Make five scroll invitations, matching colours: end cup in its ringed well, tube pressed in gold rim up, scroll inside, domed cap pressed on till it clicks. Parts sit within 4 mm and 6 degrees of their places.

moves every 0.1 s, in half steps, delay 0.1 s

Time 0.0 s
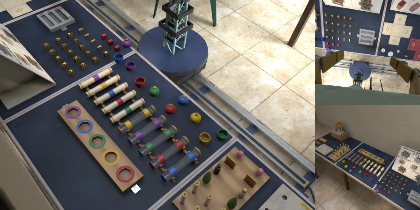C552 R404648554500600500434500575176e466473598

hold
B500503500
B500509500
B500519500
B500528500
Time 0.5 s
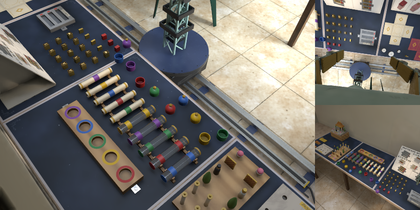C552 R406648552500600500434500575176e467473597

B500537500
B500544500
B500550500
B501556500
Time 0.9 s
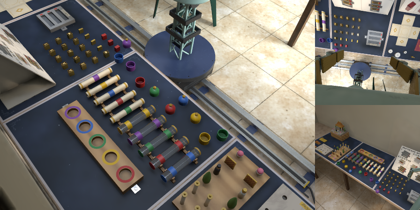C552 R417648539500600500434500575176e477473585

B501560500
B500562500
B500563500
B500563500
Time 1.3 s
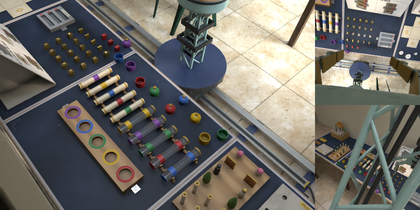C552 R435648519500600500434500575176e495473565

B500562501
B500560501
B500555500
B501549500
